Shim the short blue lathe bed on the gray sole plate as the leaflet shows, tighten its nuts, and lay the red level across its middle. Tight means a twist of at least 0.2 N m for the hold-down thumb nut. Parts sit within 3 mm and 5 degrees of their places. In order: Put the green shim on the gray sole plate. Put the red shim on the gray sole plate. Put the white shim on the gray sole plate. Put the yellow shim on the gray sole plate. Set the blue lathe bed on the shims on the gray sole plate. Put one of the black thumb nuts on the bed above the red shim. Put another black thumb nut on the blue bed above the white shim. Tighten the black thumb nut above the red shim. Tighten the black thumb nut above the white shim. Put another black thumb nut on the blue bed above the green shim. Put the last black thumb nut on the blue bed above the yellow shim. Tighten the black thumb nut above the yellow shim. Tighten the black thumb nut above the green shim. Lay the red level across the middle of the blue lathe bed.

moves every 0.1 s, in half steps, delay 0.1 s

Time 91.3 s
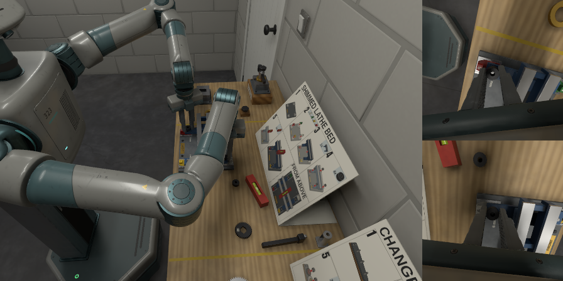C546 R512683402500600500400500498025e481626324 L475684443500600500589500545024e451592520

hold
R496498500500500500514 L498498500500500500515
R496498500500500500510 L498498500500500500509
hold
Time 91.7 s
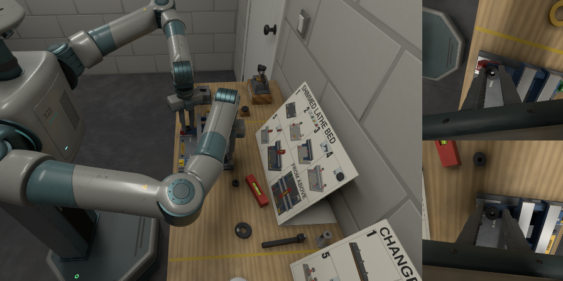C546 R511683403500600500400500498035e481626324 L475684443500600500589500545036e451592521

L498498498
L498498498500492500500
L498498498500456500500
R498498498500492500500 L498498498500416498500e502494496
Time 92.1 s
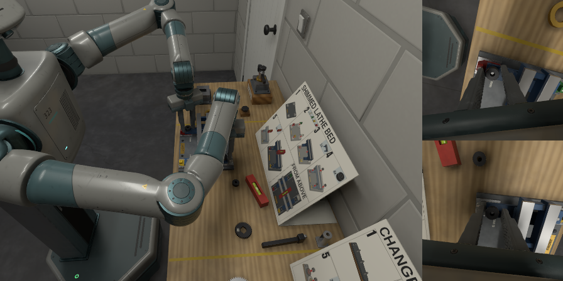C546 R511683403500600500400500498035e481626324 L475684443500600500586500551033e451593521

R498498498500456500500 L498498498500384498500
R498498498500414500500 L498498498500372500500
R498498498502382500500 L498498498500370500500e504498494
R500498500502370500500 L498498498500368500500
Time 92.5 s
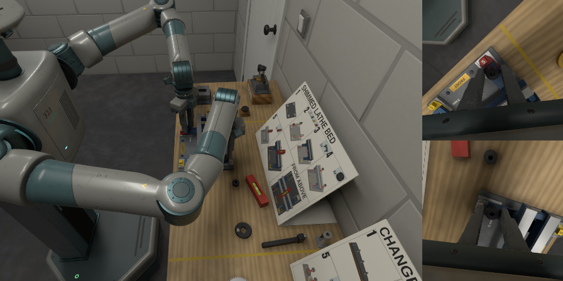C546 R511684403500600500409500459035e481625324 L475684443500600500532500595033e451592520

R500498500502368500500 L498498498500368500500e502492496
R498496498500366500500 L498498498500368500500
R498498498500366500500 L498498498500370500500
R498498498500366500500 L498498498500370500500e502496496
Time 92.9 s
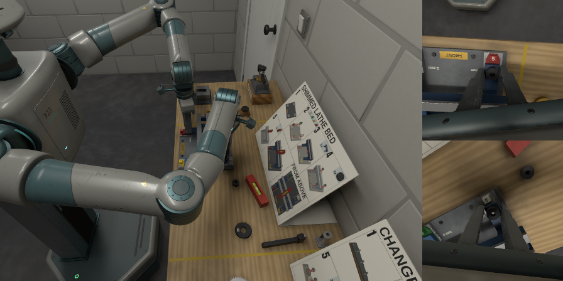C546 R511683403499600500465499406035e481623323 L475684443500600501456499590033e451591520

R498498500502368500500 L498498498500368498500
R498498498502368500500 L498498498500368498500
R498498498502368500500 L498498498500368498500e502498498
R498498498502366500500 L498498498498370500500
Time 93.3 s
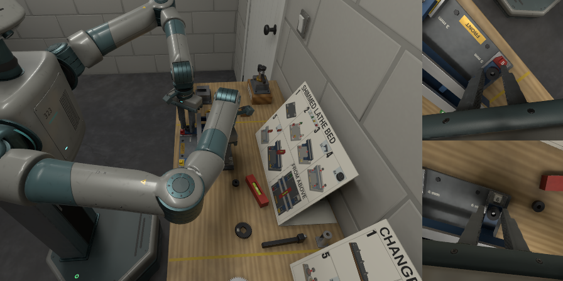C546 R511683402499600500541500409035e482621323 L475684443500600501406500533033e451590519

R498498500502366500500 L498498500498370500500e500492496
R498498500502366500500 L498498500500368500500
R498498498500368498500 L498498500500368500500
R498498498500368498500 L498498498500368500500e502494496
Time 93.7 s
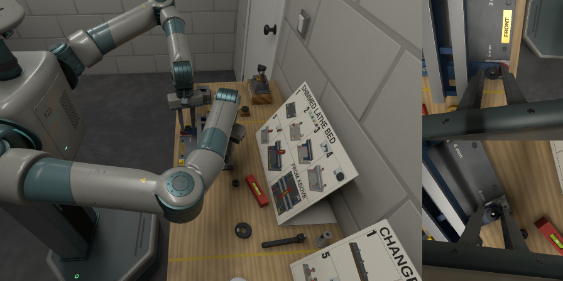C546 R511683403499600500594501465035e482620323 L475684443500600500410500457033e451588519

R498498498500368500500 L498498498500368498500
R498498498500366500500 L498498498500370498500
R498496498502366500500 L498498498500370500500e502494496
R498496498502366500500 L498498498500370500500
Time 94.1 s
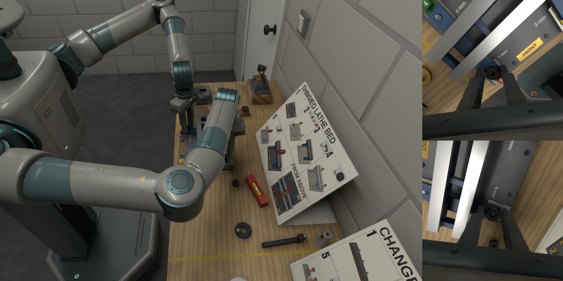C546 R511684403500600500591500542035e482618323 L475684443500600500465500406033e451587519

R498498498502368500500 L498498498500368500500
R498498498500368500500 L498498498500368500500e502494494
R498498498500368500500 L498498500500368500500
R498498500500366500500 L498498500500368500500
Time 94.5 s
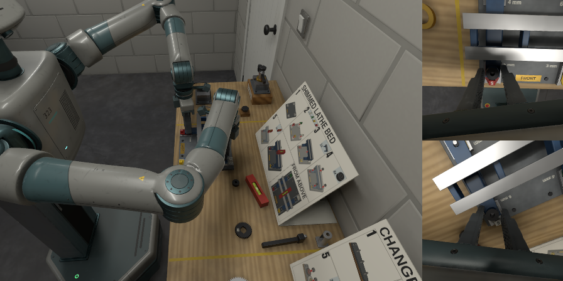C546 R511683402500600500534500594035e482617323 L475684443500600500542500409033e451586518

R498498500500366500500 L498498498500368500500
R498498498500366500500 L498498498500376500500e504492492
R498498498500368500500 L498498498502412500500
R498498498500374500500 L498498500502454500500
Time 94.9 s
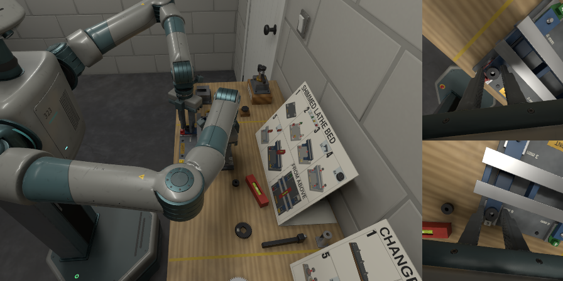C546 R511683403499600500457500590035e482616323 L475684443500600500591500459033e451584518

R498498498500410500500 L498498498
hold
hold
hold
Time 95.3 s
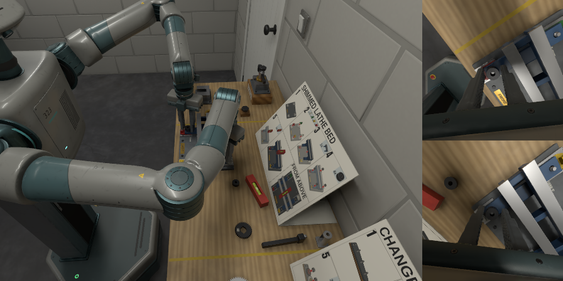C546 R511683403499600500425500567035e482616323 L475684443500600500594500465033e451584517

hold
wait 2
R498498500502500500465 L498498498500500498466
hold
hold
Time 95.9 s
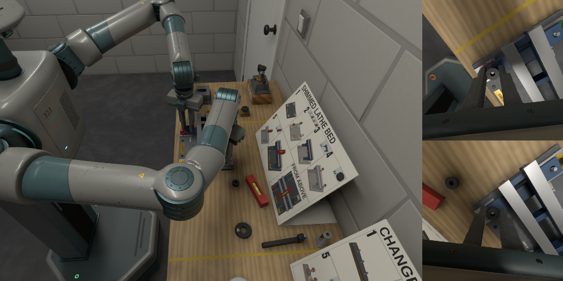C546 R512683402499600500426500567025e482616323 L475684443500600500594500465025e451584517

R496498500 L498498498500500500500
R496498500500524500500
R496498500500568500500
R496498500500608500500 L498498498500524500500
R496498500500630500500 L498498498500566500500
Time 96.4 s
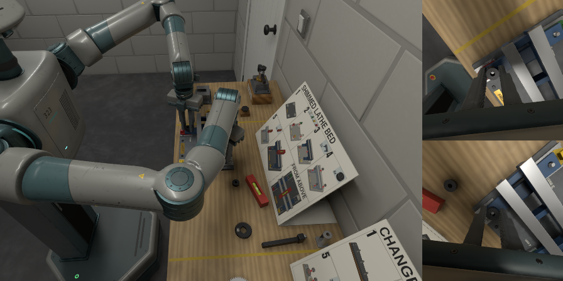C546 R512683402500600500441500581025e482616323 L475684443500600501593500464025e451584517

R496498500500638500500 L498498498500606500500
R496498500500640500500 L498498498500628500500e502512502
R496498500500640500500 L498498498500634500500
R496498500500638500500 L498498498500636500500
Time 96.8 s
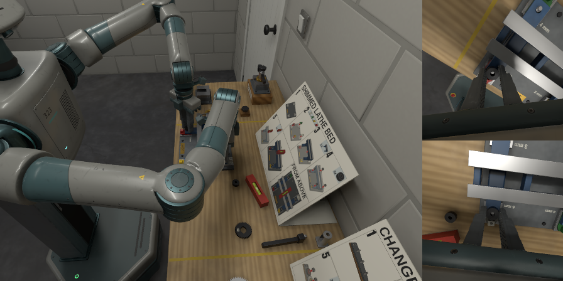C546 R512683402500600500517500598025e482617323 L475684443500600500557500418025e451586518

R496498500500638500500 L498498498500636500500e502510500
R496498502500640500500 L498498498500636500500
R496498502500640500500 L498498498502634500500
R496498502500640500500 L498498498502634500500e504508498
